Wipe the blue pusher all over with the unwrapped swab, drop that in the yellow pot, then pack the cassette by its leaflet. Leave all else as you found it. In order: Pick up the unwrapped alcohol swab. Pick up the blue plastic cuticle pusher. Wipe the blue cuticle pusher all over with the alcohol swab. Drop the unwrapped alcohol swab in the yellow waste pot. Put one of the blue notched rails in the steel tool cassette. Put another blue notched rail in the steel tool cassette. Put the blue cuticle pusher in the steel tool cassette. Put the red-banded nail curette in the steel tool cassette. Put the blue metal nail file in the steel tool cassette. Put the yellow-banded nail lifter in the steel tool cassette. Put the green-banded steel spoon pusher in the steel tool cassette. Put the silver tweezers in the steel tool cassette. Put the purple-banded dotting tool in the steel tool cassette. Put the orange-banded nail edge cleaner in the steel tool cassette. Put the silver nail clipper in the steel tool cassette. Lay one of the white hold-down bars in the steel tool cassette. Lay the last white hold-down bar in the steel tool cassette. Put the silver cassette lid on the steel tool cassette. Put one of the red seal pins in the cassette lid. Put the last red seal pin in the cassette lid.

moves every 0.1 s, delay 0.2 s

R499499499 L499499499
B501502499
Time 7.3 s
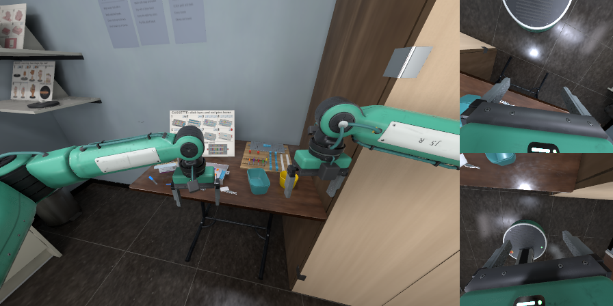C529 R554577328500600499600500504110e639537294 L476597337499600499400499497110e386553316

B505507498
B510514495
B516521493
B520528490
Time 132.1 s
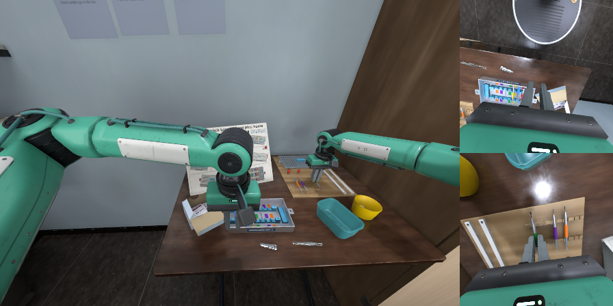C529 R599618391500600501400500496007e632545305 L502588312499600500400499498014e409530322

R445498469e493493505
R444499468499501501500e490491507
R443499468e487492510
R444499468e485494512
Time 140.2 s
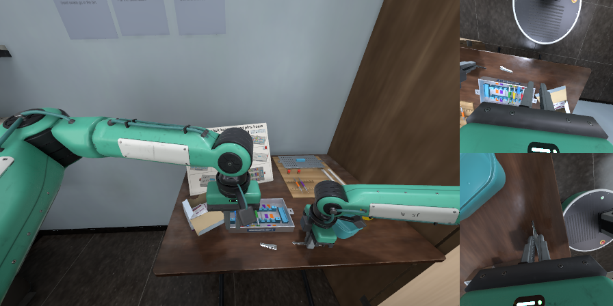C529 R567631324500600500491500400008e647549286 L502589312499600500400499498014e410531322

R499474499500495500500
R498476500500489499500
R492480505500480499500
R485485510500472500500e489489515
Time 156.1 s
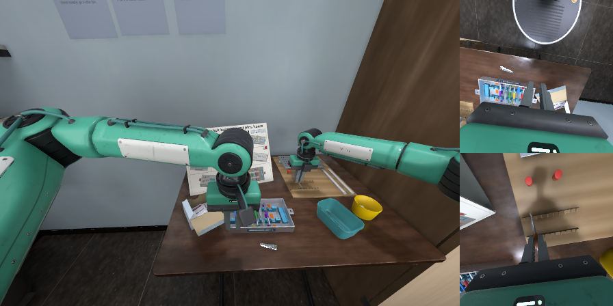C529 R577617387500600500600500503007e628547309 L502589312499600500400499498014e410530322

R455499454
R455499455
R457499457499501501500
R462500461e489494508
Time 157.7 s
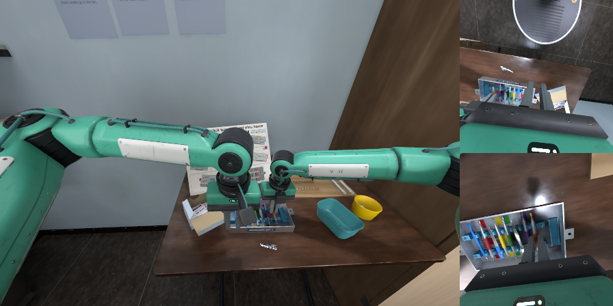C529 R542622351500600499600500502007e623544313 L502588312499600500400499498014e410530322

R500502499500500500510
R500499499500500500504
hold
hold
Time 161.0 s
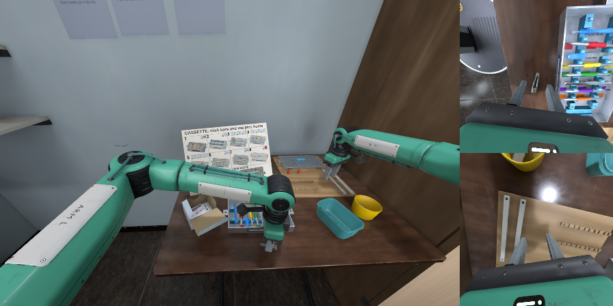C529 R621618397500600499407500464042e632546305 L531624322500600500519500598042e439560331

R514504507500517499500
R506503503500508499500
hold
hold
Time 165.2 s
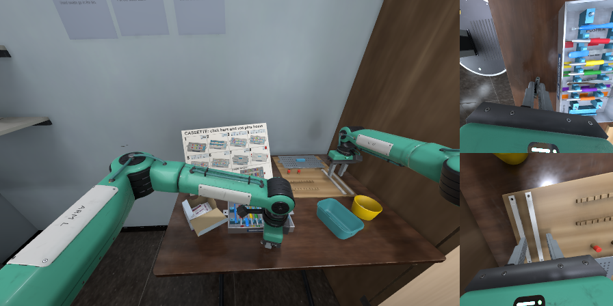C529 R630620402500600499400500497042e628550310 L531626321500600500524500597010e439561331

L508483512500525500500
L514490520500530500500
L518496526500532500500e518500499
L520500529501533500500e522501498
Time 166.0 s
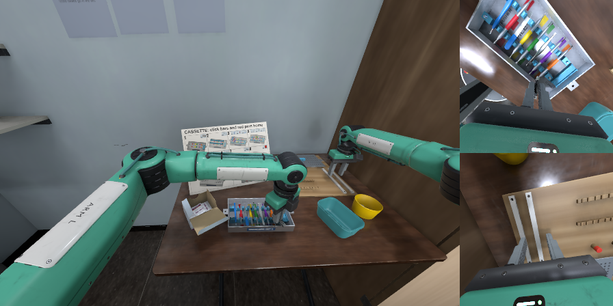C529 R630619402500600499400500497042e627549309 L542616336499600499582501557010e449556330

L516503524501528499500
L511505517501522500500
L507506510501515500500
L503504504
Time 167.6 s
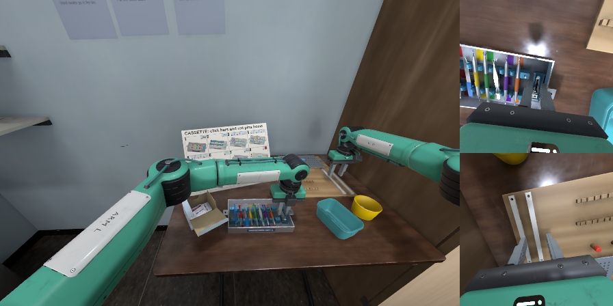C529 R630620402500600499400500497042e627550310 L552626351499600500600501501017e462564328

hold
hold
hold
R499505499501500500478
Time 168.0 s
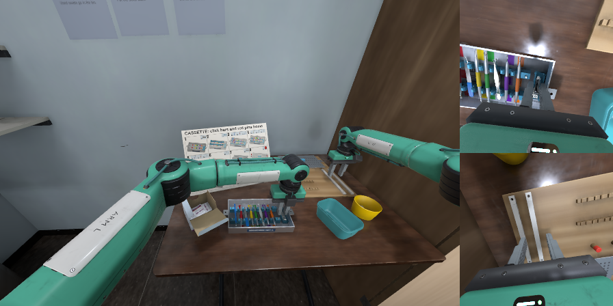C529 R630620402500600499400500497042e627550310 L552626351500600500600500501014e461564328

R499512499
R500514498
R499512498
R499511498
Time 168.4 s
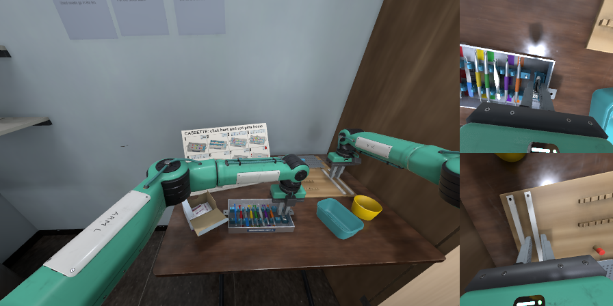C529 R630623402500600500400500497020e628551310 L552626351500600500600500501014e461564328

R499510499
hold
R499500499
hold
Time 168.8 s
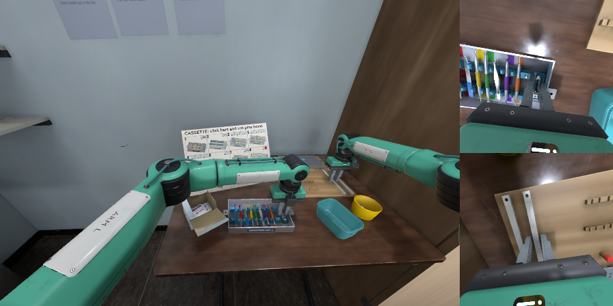C529 R630628402500600500400500497020e628553310 L552626351500600500600500501014e461564328

R499499499500500500480
R499499499
hold
hold
hold
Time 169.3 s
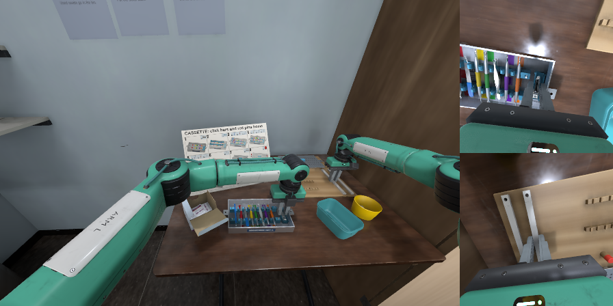C529 R630629402500600500400500497011e628554310 L552626351500600500600500501014e461564328

hold
R499487498 L498487499
R498476498 L497474498
R493468496501496500500 L490463494
R486466493500491499500 L482459489
R471467487500484499500 L472453484e473475504
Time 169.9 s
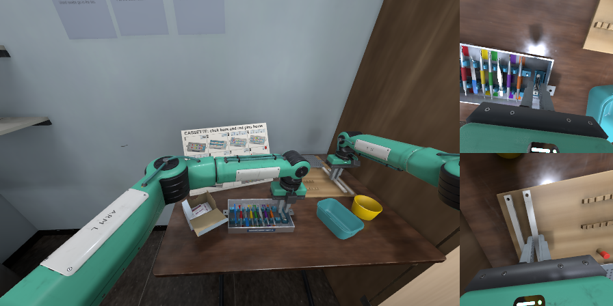C529 R630624402500600500400500497010e628552309 L551621351500600500600500501014e460561328

R456471481500478500500 L464452480499500500500e464473503
R446482476500476500500 L454461475e453478502
R440493473499476501500 L447473470
R437499473499476501500e500494498 L442483468
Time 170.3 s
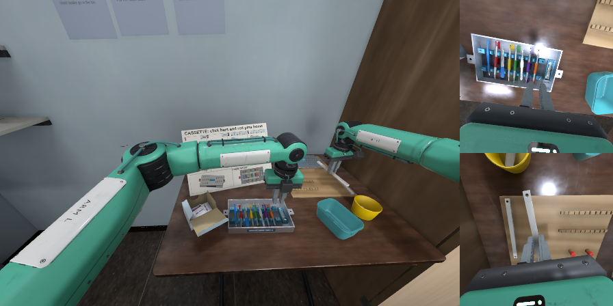C529 R619611397501600501403501475010e632544304 L541603345500600501600500501014e448551329

R436499473499476501500e496493502 L441489468
R436499472500476500500e493495506 L441491467
R436500472500476500500e490496509 L441492466499500500500
R436500473499476501500e486495512 L440492466
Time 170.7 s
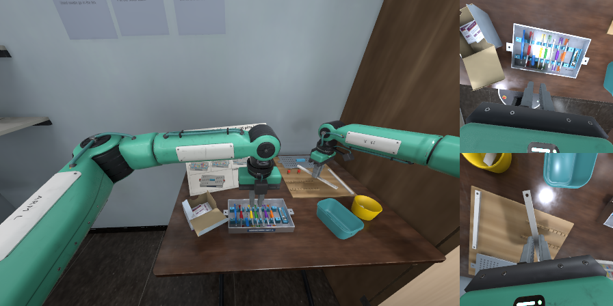C529 R593609386500600500418500443010e633540302 L518594333500600500600500501014e424546329

R436499473499476501500 L441492467
R436499473500476500500 L446493470
R437500472500476500500 L454493474e456500479
R438502473500476501500 L466495481e468497482
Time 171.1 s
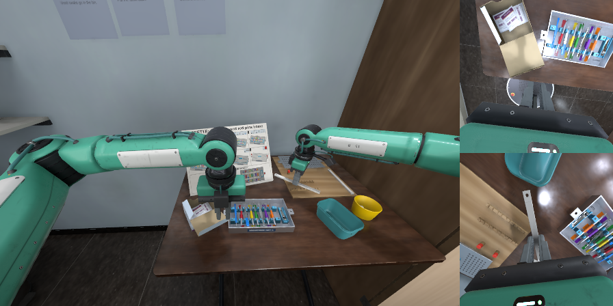C529 R570609377500600500439500420010e628538306 L496591321501600500600499501014e400546322

R439506473499476501500 L478497487e480500488
R444515476499476500500 L490498494
R452522479500478500500 L496499498
R465521484500484501500e476507516
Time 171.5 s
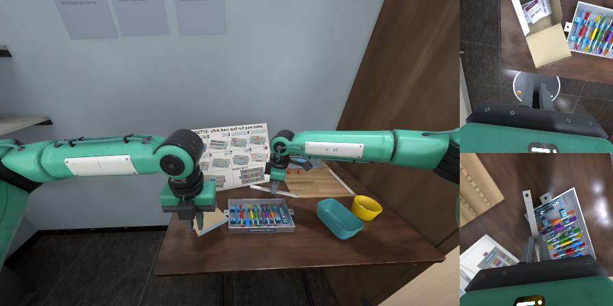C529 R541611364500600500475500403010e618536315 L478589311500600500600500501014e386545315

R477516489500489501500
R489508494
hold
R500499499500500500500
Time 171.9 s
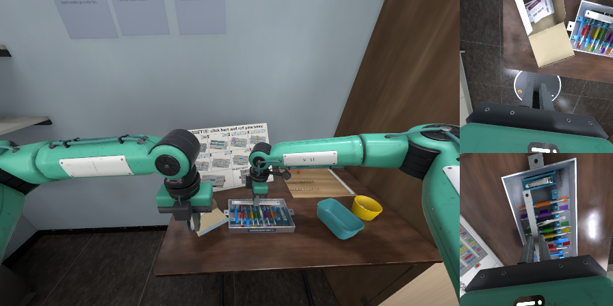C529 R525619357500600500501500400010e608539322 L477589311500600499600500501014e385545314

hold
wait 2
R501500500
R502500500
hold
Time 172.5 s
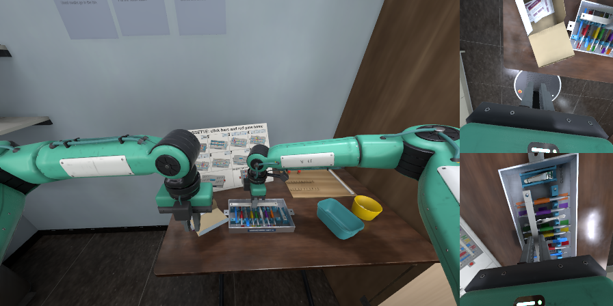C529 R524620357500600499502499400010e607539322 L477589311500600499600500501014e385545314

hold
hold
R500500499
R500503499
R500505499
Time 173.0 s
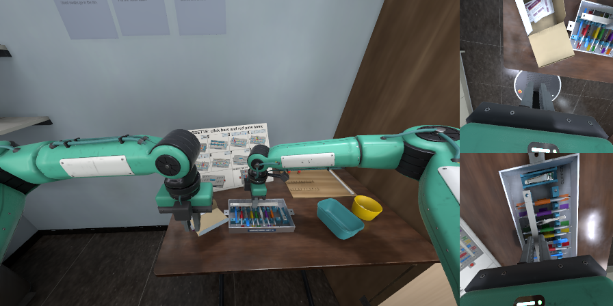C529 R524620357500600499502499400010e607539322 L477589311500600499600500501014e385545314

R500505500
R500504500
R500504499
R500504499
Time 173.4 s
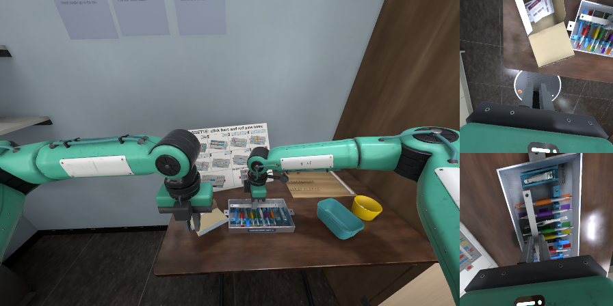C529 R524623357500600499502499400010e607541322 L477589311500600499600500501014e385545314

R500504499
R500505499
R500507499
R500509499
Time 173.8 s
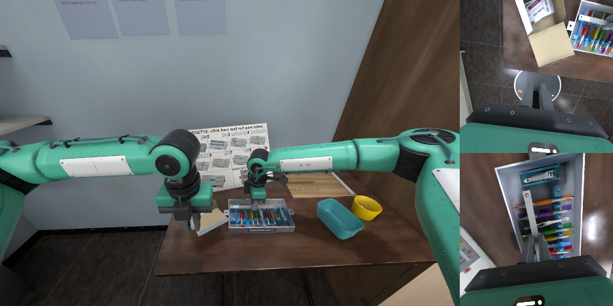C529 R524624357500600499502500400010e607542323 L477589311500600499600500501014e385545315

R500510499
hold
R500508499
R500506499
R500503499
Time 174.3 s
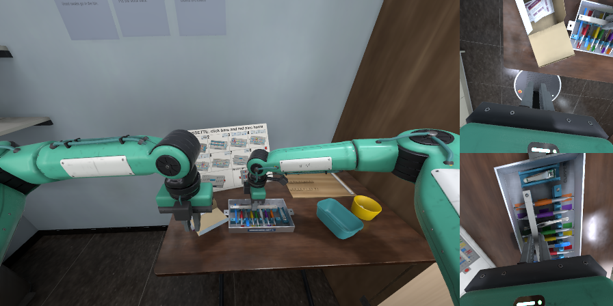C529 R524624358500600500502500400010e607542324 L477589311500600499600500501014e385545315

R500501499
R500499499
R500498499
hold
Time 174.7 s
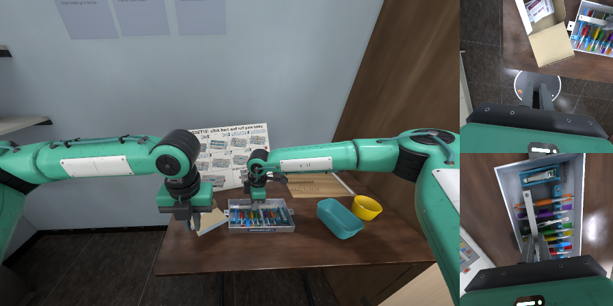C529 R524624357500600500502500400010e607542323 L477589311500600499600500501014e385545315

hold
hold
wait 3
R500498499500500500510
R500498499500500500507
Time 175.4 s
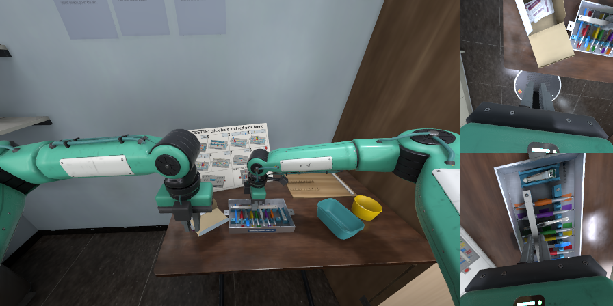C529 R524624357500600500502500400010e607542323 L477589311500600499600500501014e385545314

hold
hold
R501496499500500500524
R502485500500501500500
R509479503500504500500
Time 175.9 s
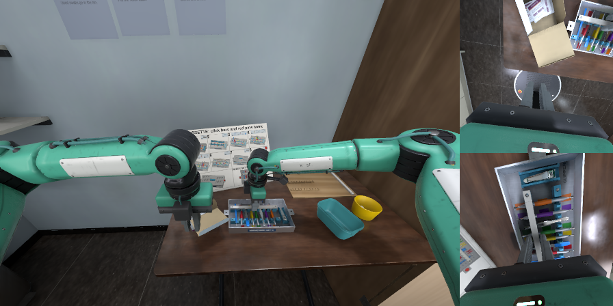C529 R524624357500600500502500400017e607542323 L477589311500600499600500501014e385545314

R527485510500511500500
R544494516500517500500e525499485
R555498520500521500500e530501481
R559499522500522500500e530503480
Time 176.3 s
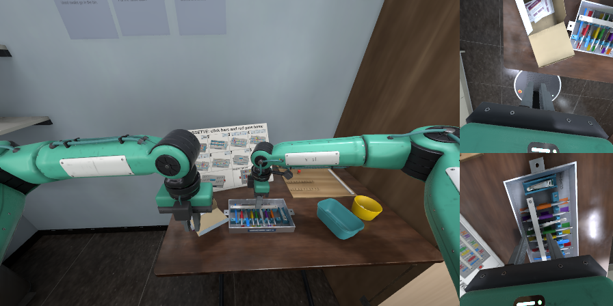C529 R530618359500600500495500400041e611539320 L477589311500600499600500501014e385545314

R560499523500523500500
R559499522500523499500
R559499522500523499500
R559499522501522500500
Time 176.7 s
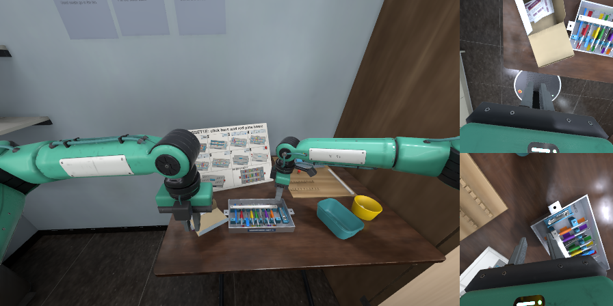C529 R554617369499600499463499407041e624540311 L477589311500600499600500501014e385545314

R559500522501522500500e513504489
R559499522500523499500
R558498523500523499500
R558499522500523499500
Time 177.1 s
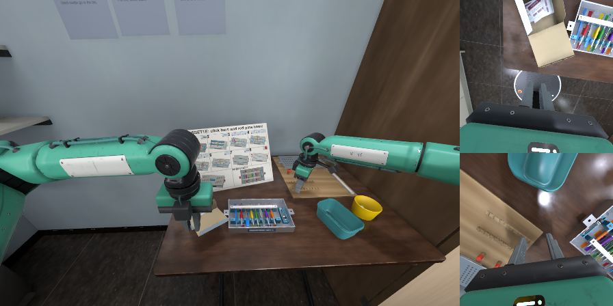C529 R576618377499600500438499422041e633543304 L477589311500600499600500501014e385545314

R558499522501522500500
R558498522501522500500e498505504
R558498523500523499500e492504509
R557498523500522499500
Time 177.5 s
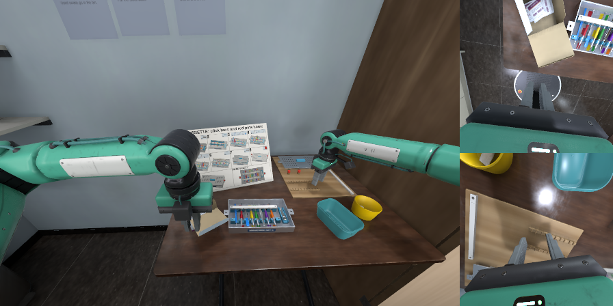C529 R601618387499600499415499447041e635546301 L477589311500600499600500501014e385545314

R554499521501521499500
R547500518501519499500
R535503514501515499500
R521505509500509499500
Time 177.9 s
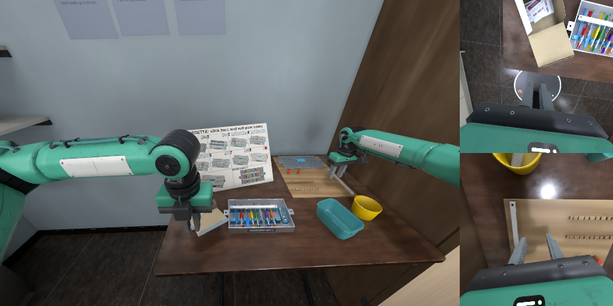C529 R629618398499600500402499481041e632548305 L477589311500600499600500501014e385545314

R508503504500504499500
hold
hold
hold
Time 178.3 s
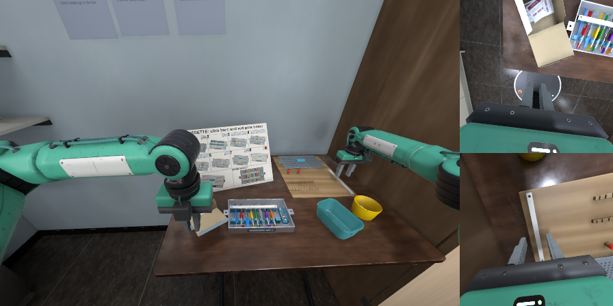C529 R640620402499600499400499497041e627552310 L477589311500600499600500501014e385545314

R499498499
hold
R498498499
hold
R498498499
hold
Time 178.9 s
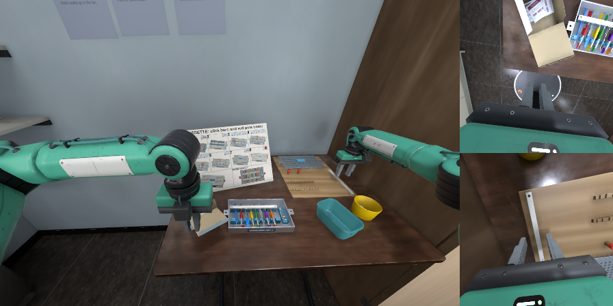C529 R640620402500600500400500497041e628552310 L477589311500600499600500501014e385545314

hold
R499505498501500500478
R499512498
R500514498
R499512499
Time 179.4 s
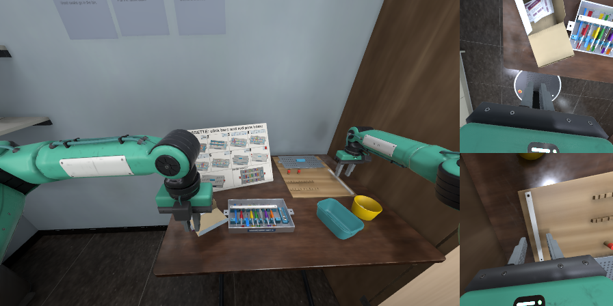C529 R640621403500600500400500497038e628552310 L477589311500600499600500501014e385545314

R499510499
R499509499
R499506498
hold
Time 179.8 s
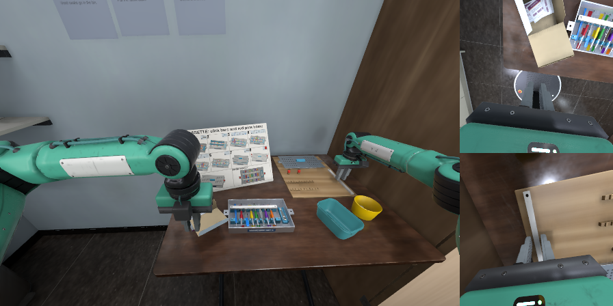C529 R640626402500600500400500497019e628555310 L477589311500600499600500501014e385545314

hold
hold
R499498499500500500480
hold
hold
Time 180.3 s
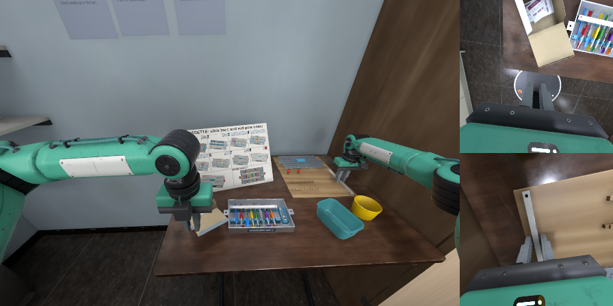C529 R640629402500600501400500497019e628556310 L477589311500600499600500501014e385545314

hold
hold
hold
R499487499
R498476498500499500500
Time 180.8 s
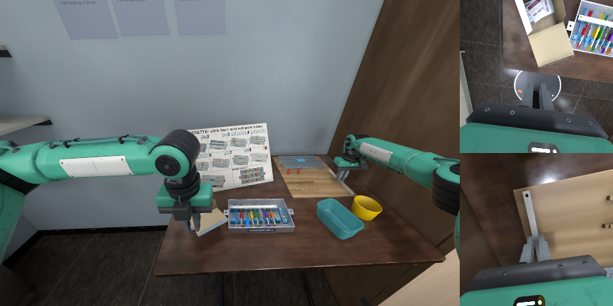C529 R640629402500600500400500497010e628556311 L477589311500600499600500501014e385545314

R494468496500496500500
R488467492500492499500
R473468485500486499500e510478487
R459471478500481500500
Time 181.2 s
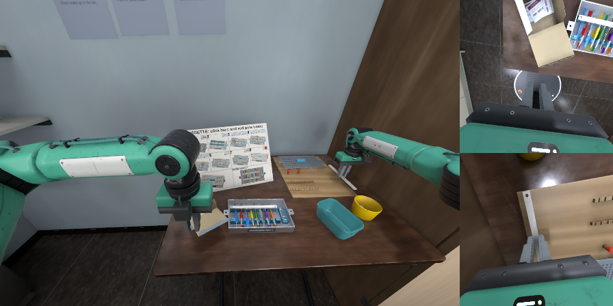C529 R639621402500600501400500494010e629552309 L477589311500600499600500501014e385545314

R448481473499479500500
R442492470499478501500
R439499469499478501500
R439500469499478501500e503494494
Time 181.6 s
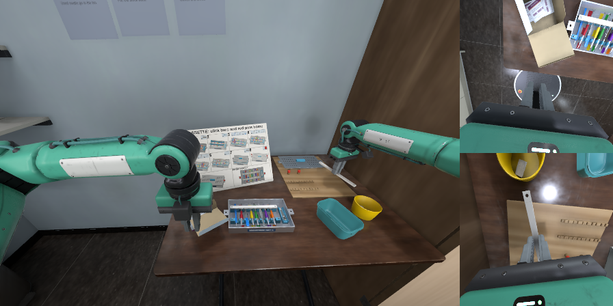C529 R623610394501600501405501470010e635544301 L477589311500600499600500501014e385545314

R439499468499479500500e499493499
R438499468500479500500e496494503
R438499468500478501500e494496506
R439500469499478501500e490495510
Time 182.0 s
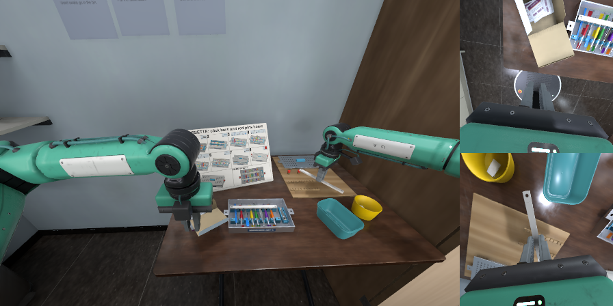C529 R595609380501600500421501438010e638541297 L477589311500600499600500501014e385545314

R439500469499478500500e486494514
R438499469499478500500e482493517
R438499468499478501500
R439500468499478501500
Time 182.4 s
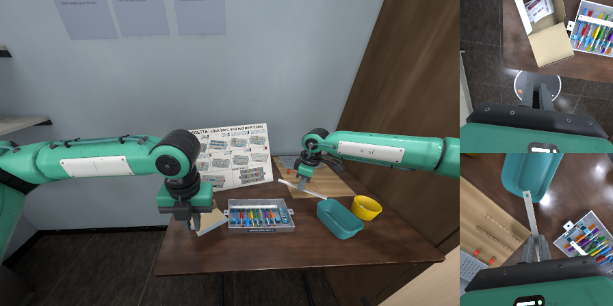C529 R573610368500600500442500419010e635538300 L477589311500600499600500501014e385545314

R439503469500478500500 L500499499
R440506470500478500500e468495525
R446514472499479501500e467499525
R454520475499481501500
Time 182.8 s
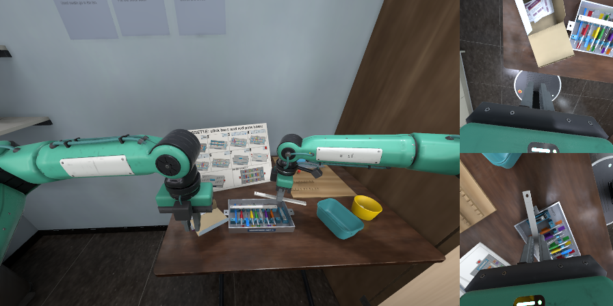C529 R547610356500600500471500404010e625536309 L477589311500600499600500501014e385545315

R466521482500486501500
R477517488500490500500
R489509494
hold
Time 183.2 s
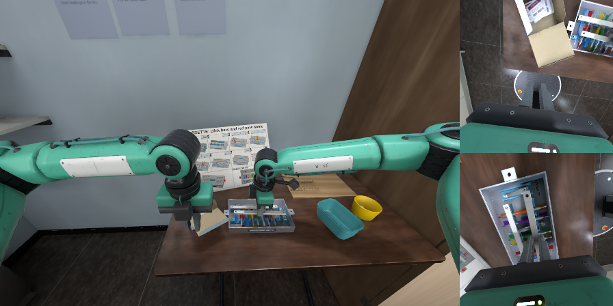C529 R527618345500600499499499400010e613537318 L477589311500600499600500501014e385545314

R500499499500500501500
hold
hold
R500502499
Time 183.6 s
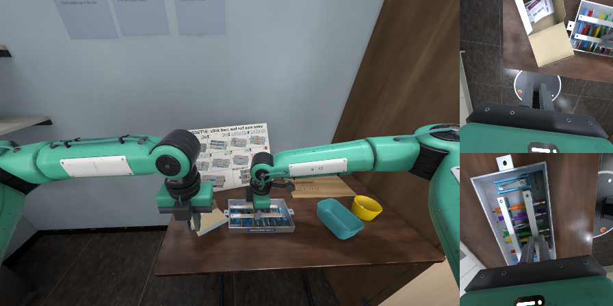C529 R525620344500600499502499400010e611538320 L477589311500600499600500501014e385545314

R500504499501500500500
R500505499
R500504499
R500504499
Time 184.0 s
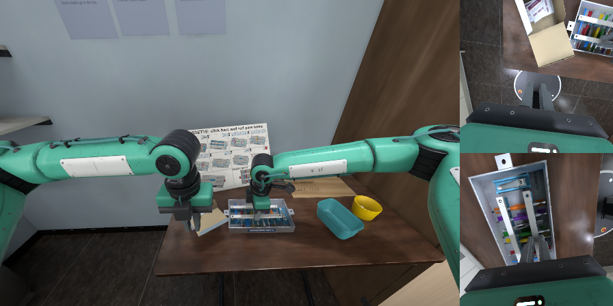C529 R525621344500600499502499400010e611539320 L477589311500600499600500501014e385545314

R500505500
R500505500
R500505499
R500505499
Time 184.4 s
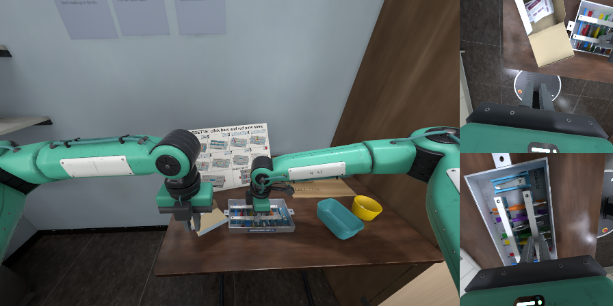C529 R525624344500600500502500400010e610540320 L477589311500600499600500501014e385545314

R501507499
R501509499
hold
hold
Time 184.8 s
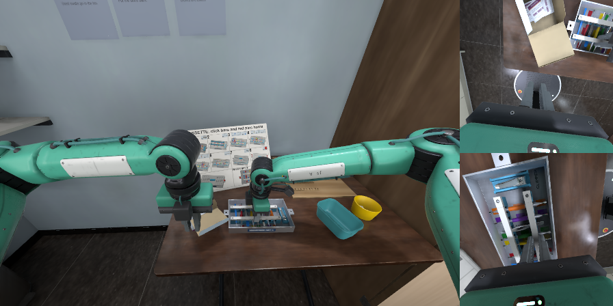C529 R525624345499600500502500400010e610541321 L477589311500600499600500501014e385545315

R500506499
R500503499
R500501499
R500498499
R500497499
hold
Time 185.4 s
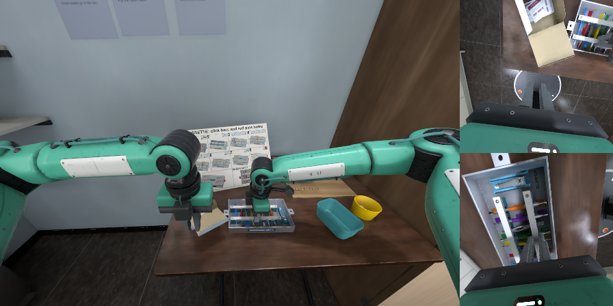C529 R525624344499600500502500400010e610540321 L477589311500600499600500501014e385545315

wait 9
R500499499
hold
hold
hold
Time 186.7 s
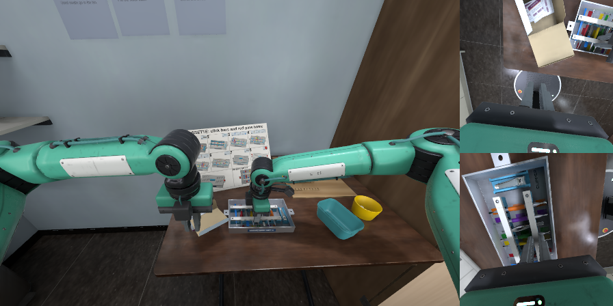C529 R525624344499600500502500400010e611541320 L477589311500600499600500501014e385545314

R500499499500500500510
R500499499500500500507
hold
hold
R501496499
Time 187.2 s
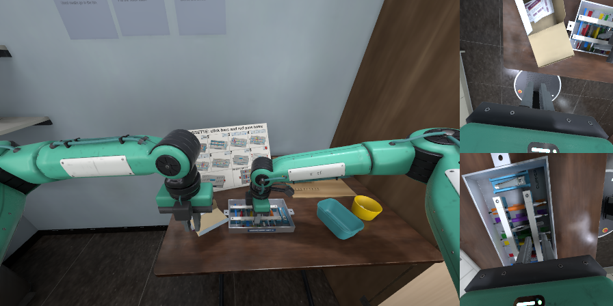C529 R525624344499600500502500400018e611541320 L477589311500600499600500501014e385545314

R503485499
R509475501
R527473504
R545475507
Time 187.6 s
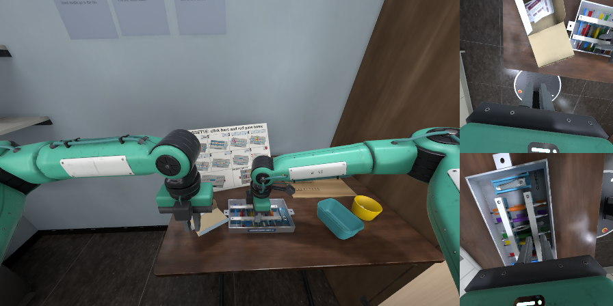C529 R525621344499600500502500400017e611539320 L477589311500600499600500501014e385545314

R557476509e542497467
R560475510e539497465
R557476509e534500467
R550479508e527502472
